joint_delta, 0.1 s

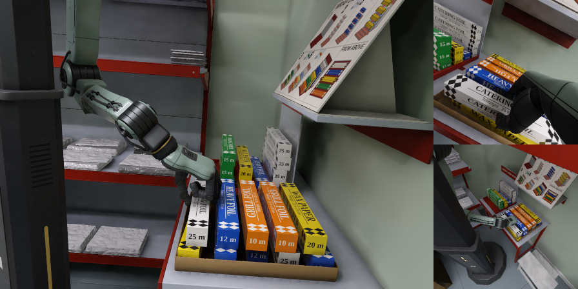R joints 99 -18 104 41 -66 -53, 182 -318 873, 22 4 -98, 60 -79 10, 27, tips 19 27 149, 20 94 150, 8 53 90, -13 48 80. Torso joints 827. Base. Camera -382 -790 1210, 77 59 -25, 62 -78 7

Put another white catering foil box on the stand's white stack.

R500499504499498502483t501506499i501492500m500500497r500500498 B500500500
